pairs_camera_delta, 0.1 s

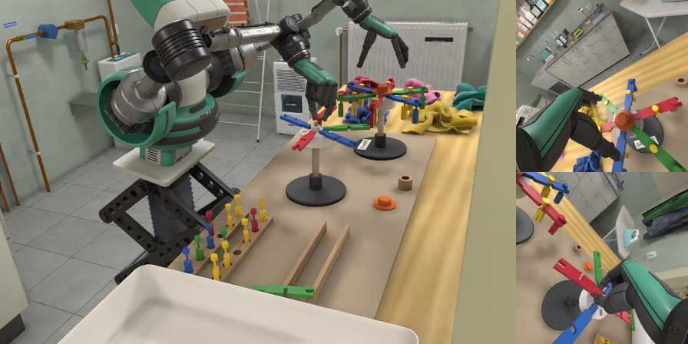R 152 -140 1234, -4 97 24, 88 15 -45, 1, tips 16 36 124, 17 59 125, 7 45 63, -10 43 56, -22 42 51. L 348 -305 1413, 7 90 44, -97 -5 25, 96, tips 15 12 123, 21 -106 124, 4 -106 125, -13 -107 122, -28 -104 102. Base. Camera 640, -7 -89 -44

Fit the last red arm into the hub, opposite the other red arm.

R: position x=+1 y=+4 z=+3 rotation rx=-1.8 ry=-0.2 rz=+0.7 grip=-1 thumb thumb_x=+2 thumb_y=+16 thumb_z=-5 index index_x=+2 index_y=-16 index_z=-6 middle middle_x=+0 middle_y=+0 middle_z=+0 ring ring_x=+0 ring_y=+0 ring_z=+0 little little_x=+1 little_y=-1 little_z=+1 | L: position x=+0 y=+0 z=+0 | base forward=+0 left=+0 turn_left=+0.0
